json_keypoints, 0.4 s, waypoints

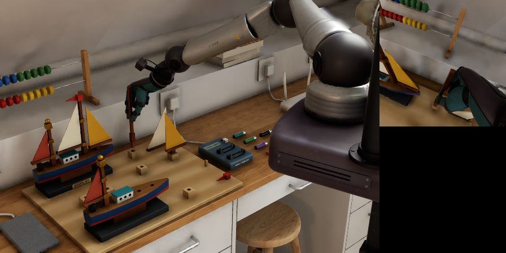R 722 -145 158, 11 36 -93, 95 -30 0, 0, tips 15 36 124, 16 56 126, 7 44 71, -10 41 64, -21 40 57. Base. Camera -260 1064 891, 48 -75 -45, -84 -54 -1
{"arm": {"points": [708.1, -188.4, 269.3, 712.2, -142.1, 158.2, 731.3, -148.1, 158.2], "thumb": [14.8, 36.1, 124.1], "index": [16.0, 56.2, 125.6], "middle": [6.6, 43.8, 71.3], "ring": [-9.7, 40.8, 63.7], "little": [-20.9, 39.9, 57.4]}, "base": [0.0, 0.0, 0.000]}

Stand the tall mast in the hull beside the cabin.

{"arm": {"points": [604.3, -71.1, 304.2, 610.8, -25.8, 192.8, 629.6, -32.6, 192.9], "thumb": [14.9, 38.6, 123.4], "index": [16.1, 54.1, 124.8], "middle": [6.6, 43.7, 71.2], "ring": [-9.8, 40.5, 64.0], "little": [-20.6, 39.9, 57.2]}, "base": [0.0, 0.2, 0.000]}
